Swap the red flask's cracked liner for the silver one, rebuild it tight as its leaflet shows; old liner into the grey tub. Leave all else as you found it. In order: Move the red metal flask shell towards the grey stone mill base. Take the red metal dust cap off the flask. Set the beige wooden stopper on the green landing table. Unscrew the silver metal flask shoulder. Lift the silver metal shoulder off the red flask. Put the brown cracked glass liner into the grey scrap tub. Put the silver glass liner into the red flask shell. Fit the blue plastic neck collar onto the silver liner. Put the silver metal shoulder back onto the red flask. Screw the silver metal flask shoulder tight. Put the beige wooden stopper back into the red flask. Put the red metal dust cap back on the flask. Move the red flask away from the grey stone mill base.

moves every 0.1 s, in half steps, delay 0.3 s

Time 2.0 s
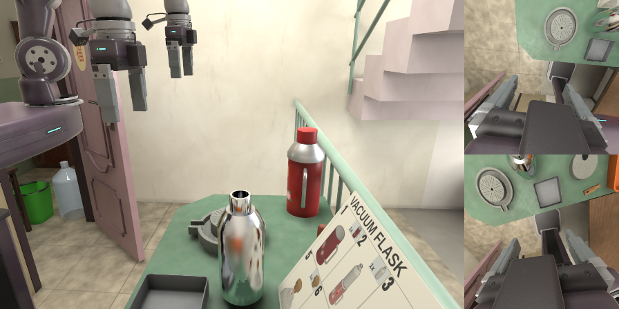C520 R452527386500600499483499402094e401433358 L464515470500600500483500402094e408427444

R497460498e500460500 L498460499e502460501
R498468499e503462502 L497468498e502462501
R497478498e506470502 L497478498e503470502
L497488498
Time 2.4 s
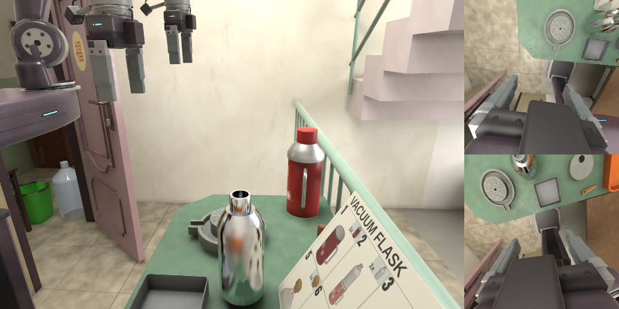C520 R452518386500600499483499402094e401423358 L465506470501600500483500402094e408418444

hold
hold
hold
hold
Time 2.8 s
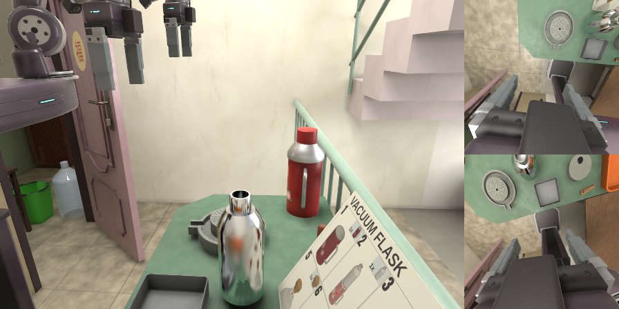C520 R452515386500600499483499402094e402417359 L464503470500600500483500402094e409412445

B500501500
B500505501
R498498499 B501513502
B501521504
B501528505
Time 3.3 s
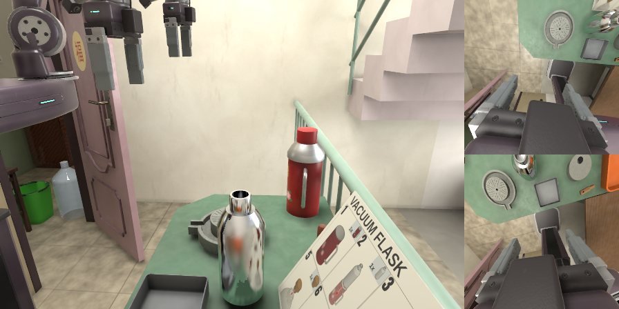C520 R452515386500600499483499402094e402418359 L464502470500600500483501402094e409412445

B501534506
B502541507
B502547508
B502551509
